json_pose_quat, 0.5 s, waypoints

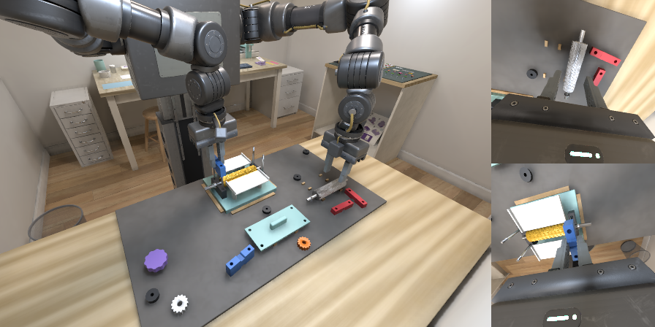R 414 -54 139, -3 4 -100, 4 -100 -4, 15. L 569 253 85, 0 0 -100, 100 4 0, 44. Base. Camera 880 -238 497, -69 41 -59, 50 87 1
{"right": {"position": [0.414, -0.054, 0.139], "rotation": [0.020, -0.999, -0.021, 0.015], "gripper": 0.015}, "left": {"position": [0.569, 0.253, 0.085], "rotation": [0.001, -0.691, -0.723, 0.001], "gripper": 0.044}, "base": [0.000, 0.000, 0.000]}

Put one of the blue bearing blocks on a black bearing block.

{"right": {"position": [0.415, -0.055, 0.133], "rotation": [0.019, -0.999, -0.021, 0.015], "gripper": 0.000}, "left": {"position": [0.569, 0.252, 0.086]}}
